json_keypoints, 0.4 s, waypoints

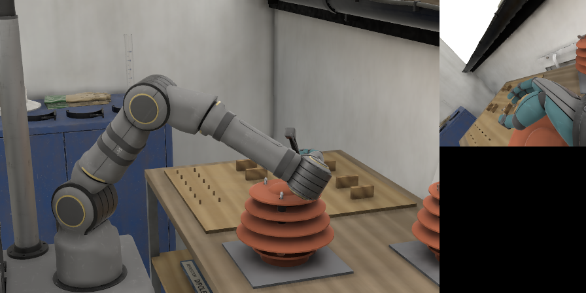R 481 -30 204, -29 95 -16, 96 28 -10, 34, tips 13 16 104, 20 62 105, 5 63 106. Base. Camera -31 -1295 628, 26 92 -28, 96 -28 -1
{"arm": {"points": [515.6, -143.1, 222.6, 455.3, -37.2, 206.5, 507.0, -22.3, 201.4], "thumb": [12.9, 15.8, 104.2], "index": [20.3, 62.3, 105.2], "middle": [5.4, 62.6, 105.6]}, "base": [0.0, 0.0, 0.000]}

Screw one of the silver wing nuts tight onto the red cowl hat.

{"arm": {"points": [550.1, -54.0, 256.6, 471.2, 21.0, 199.3, 513.6, 53.1, 208.4], "thumb": [13.1, 15.7, 104.1], "index": [20.5, 62.2, 105.4], "middle": [5.3, 62.7, 105.6]}, "base": [-0.1, 0.2, 0.000]}
